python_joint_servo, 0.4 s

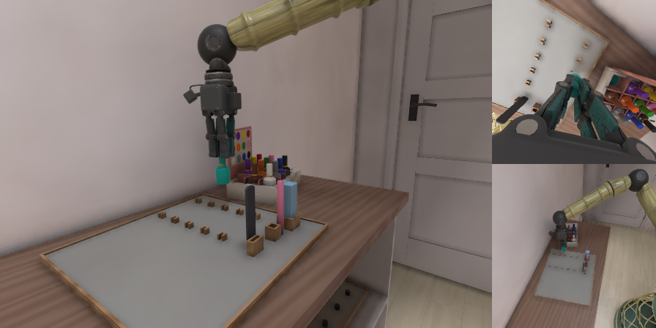R joints 143 44 26 94 -54 -70 22, 766 -424 159, 0 1 -100, 0 -100 -1, 12. Torso joints 478. Camera 433 110 256, 44 -87 -21, -90 -44 -3
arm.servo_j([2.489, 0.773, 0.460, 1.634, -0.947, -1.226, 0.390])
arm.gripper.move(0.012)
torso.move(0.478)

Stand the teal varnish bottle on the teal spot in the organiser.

arm.servo_j([2.485, 0.847, 0.429, 1.500, -0.970, -1.297, 0.232])
arm.gripper.move(0.000)
torso.move(0.480)
